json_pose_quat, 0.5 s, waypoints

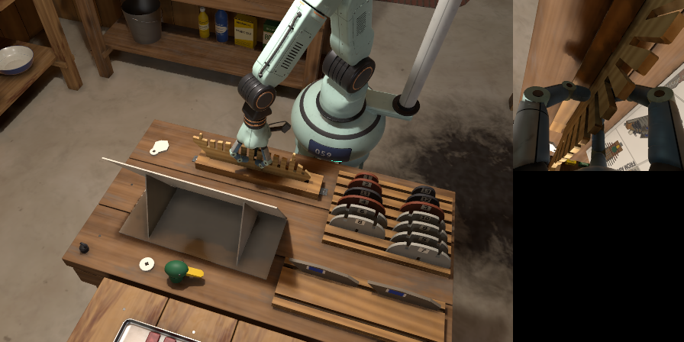R 287 -202 928, 3 -2 -100, 100 0 3, 24, tips 0 -20 133, 17 10 133, -17 10 132. Base. Camera 1077 29 1882, -61 -17 -77, -29 96 2
{"arm": {"position": [0.287, -0.202, 0.928], "rotation": [0.017, 0.707, 0.707, 0.005], "gripper": 0.024, "thumb": [0.000, -0.020, 0.133], "index": [0.017, 0.010, 0.133], "middle": [-0.017, 0.010, 0.132]}, "base": [0.000, 0.000, 0.000]}

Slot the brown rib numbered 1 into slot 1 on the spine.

{"arm": {"position": [0.287, -0.196, 0.993], "thumb": [0.000, -0.019, 0.133], "index": [0.016, 0.010, 0.132]}}
